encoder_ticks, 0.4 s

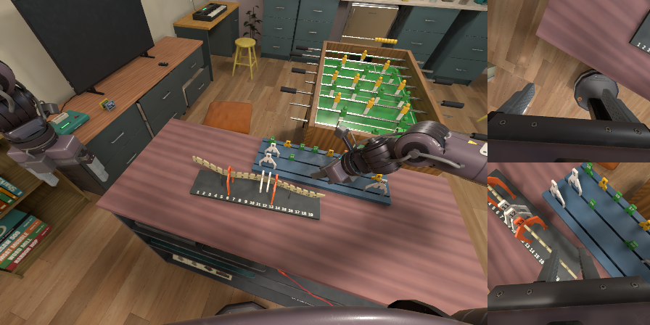R joints 91 83 -104 118 -46 -7 -90, 491 -290 166, 46 27 -85, 51 -86 0, 32. L joints 135 58 -136 100 -81 21 124, 471 366 266, 0 0 -100, 0 -100 0, 110. Torso joints 830. Base. Head -7 50. Camera 132 -9 677, 64 -7 -77, -11 -99 0
3081,2997,865,3395,1527,1966,1019,32,3589,2710,498,3184,1130,2285,3460,110,830,0,0,2048,1974,2615

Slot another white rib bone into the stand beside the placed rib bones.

3061,3106,886,3408,1520,1910,1100,32,3589,2709,498,3183,1130,2285,3460,110,830,0,0,2048,1974,2615
